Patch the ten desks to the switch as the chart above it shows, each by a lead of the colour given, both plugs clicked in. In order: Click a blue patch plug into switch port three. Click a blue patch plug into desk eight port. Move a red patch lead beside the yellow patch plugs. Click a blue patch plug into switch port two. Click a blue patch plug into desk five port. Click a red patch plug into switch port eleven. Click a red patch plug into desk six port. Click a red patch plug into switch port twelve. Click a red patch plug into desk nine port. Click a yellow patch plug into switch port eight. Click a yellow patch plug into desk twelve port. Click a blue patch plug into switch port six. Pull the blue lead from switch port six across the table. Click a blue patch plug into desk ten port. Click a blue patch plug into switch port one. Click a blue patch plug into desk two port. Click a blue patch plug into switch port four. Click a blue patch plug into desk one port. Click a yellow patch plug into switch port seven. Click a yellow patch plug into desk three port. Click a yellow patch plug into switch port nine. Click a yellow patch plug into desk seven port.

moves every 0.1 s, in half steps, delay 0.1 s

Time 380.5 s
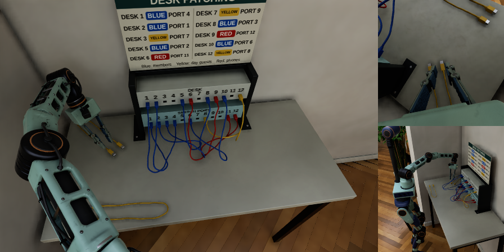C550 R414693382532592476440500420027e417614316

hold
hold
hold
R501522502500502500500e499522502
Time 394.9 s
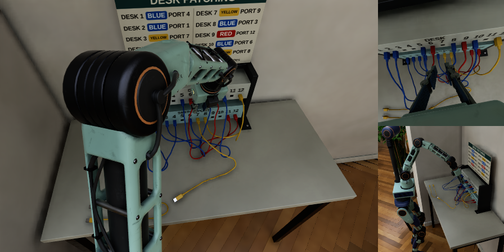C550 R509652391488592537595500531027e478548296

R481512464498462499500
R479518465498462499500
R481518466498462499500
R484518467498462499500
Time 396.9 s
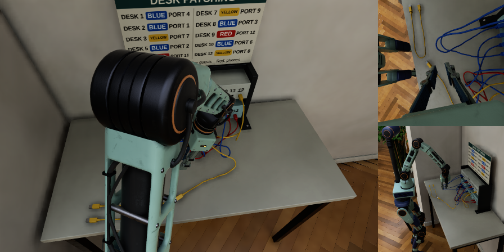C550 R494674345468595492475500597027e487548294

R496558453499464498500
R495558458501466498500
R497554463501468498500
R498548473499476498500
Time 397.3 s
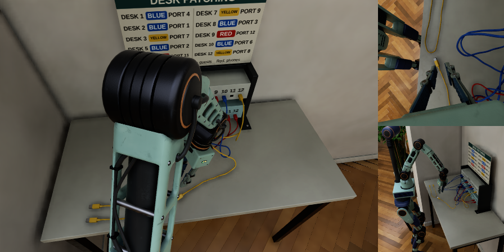C550 R493685336472595485452500588027e488550297

R499540482499484498500
R500522492
hold
hold
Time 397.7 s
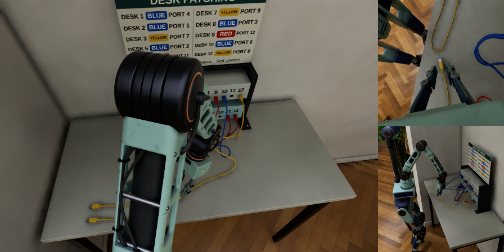C550 R493693332475595482441500581027e489553301

hold
R498522501500502500500e518510511
R498544499500504500500e532522522
R498550501500504500500e535526525
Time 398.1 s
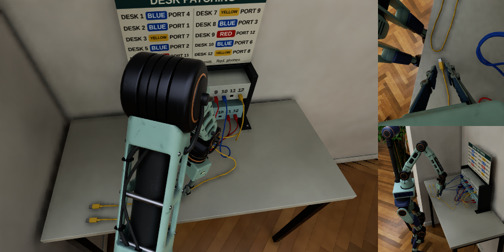C550 R493697332475595482442500581027e491554302

R498542501e532524522
R498532501e526518515
R500520500e519512507
R500510500e511506501
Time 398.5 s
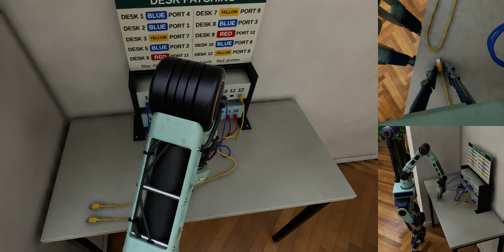C550 R492705332475595482443500582027e498559307

R500508500500502500497e505504503
R500508500501502502490e501504504
Re501504504
R499508502500500500490
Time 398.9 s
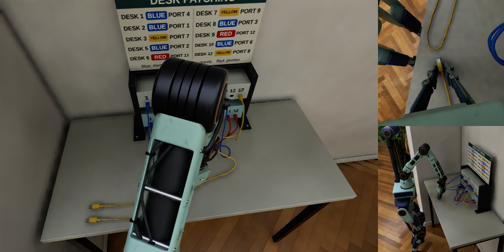C550 R493705331474595482444500583018e498559307

R499508502502500499491
R499506502502500499491
R499506502500500500492
hold
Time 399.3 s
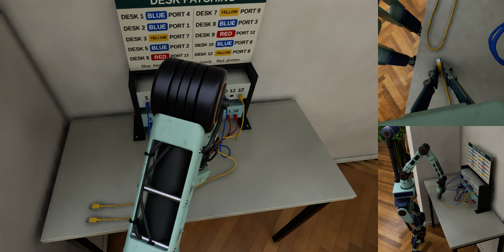C550 R493705331475595482444500583016e498559307

hold
hold
hold
R499506502502500499510
R499506502502500499507
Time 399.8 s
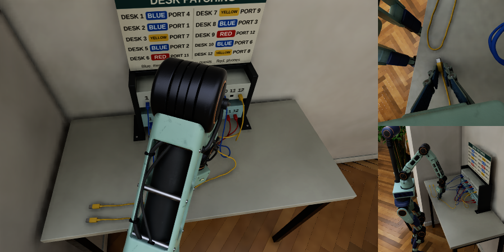C550 R493705331475595482444501583016e498559307

hold
hold
hold
hold
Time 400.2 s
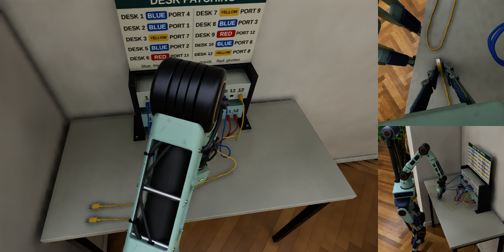C550 R492705331475595483444500583022e498559307

hold
hold
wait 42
R500506500506500505500
R502504499514500510500e551498476
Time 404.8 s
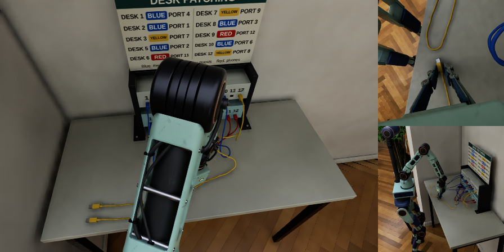C550 R492705332475595483443500583023e498559307

R503504497519500515500e578498459
R505502494524500516500e591502449
R503502495524500516500e595508441
R503502497522500516500
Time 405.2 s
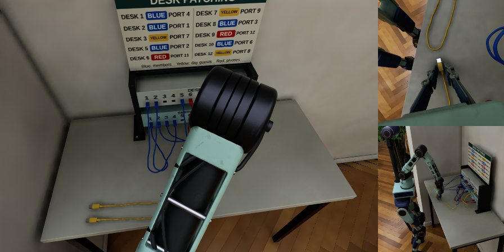C550 R493704330464593499445480581023e516558296

R503502497519500515500
R502502499516500510500
R500502500511500507477
hold
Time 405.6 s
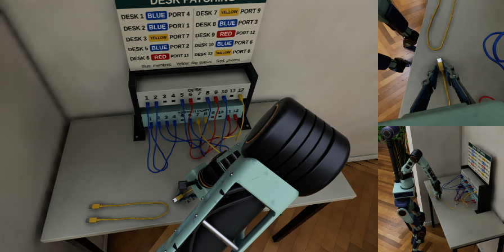C550 R493704330457590509446466578021e530562285

R501504502
hold
hold
hold
